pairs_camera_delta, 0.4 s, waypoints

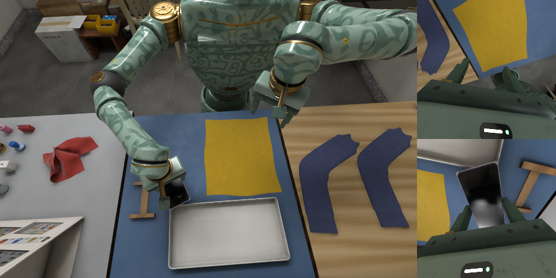R -119 137 598, 3 45 89, -89 42 -18, 70. L 164 -62 517, 2 45 89, -85 -47 25, 75. Base. Camera 1453, -2 -45 -89

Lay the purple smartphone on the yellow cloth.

R: position x=+90 y=-37 z=+16 rotation rx=-0.4 ry=-10.4 rz=-21.3 grip=-10 | L: position x=+81 y=+66 z=-2 rotation rx=+0.2 ry=+11.2 rz=+21.6 grip=-20 | base forward=+0 left=+0 turn_left=+0.0
